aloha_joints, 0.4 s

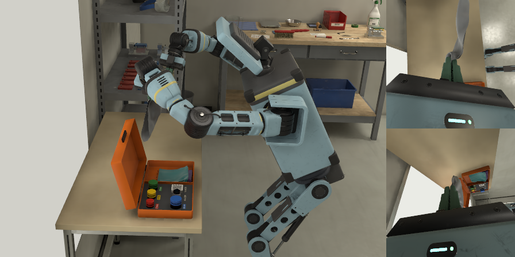R joints 140 46 -89 99 -66 69 -22, 544 -135 288, 26 53 -81, -95 27 -13, 2. L joints 119 21 -56 68 -77 96 -54, 593 63 286, -2 -58 -81, -96 23 -15, 2. Torso joints 394. Base. Camera 379 2057 1052, 1 -91 -41, -100 -3 3
[2.077, 0.360, -0.978, 1.184, -1.349, 1.670, -0.940, 0.02, 2.449, 0.807, -1.553, 1.730, -1.157, 1.199, -0.381, 0.01, 0.394, 0.000, 0.000, 0.000]

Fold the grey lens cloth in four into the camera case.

[2.082, 0.355, -0.977, 1.171, -1.342, 1.684, -0.957, 0.01, 2.447, 0.803, -1.551, 1.725, -1.152, 1.209, -0.400, 0.02, 0.394, 0.000, 0.000, 0.000]
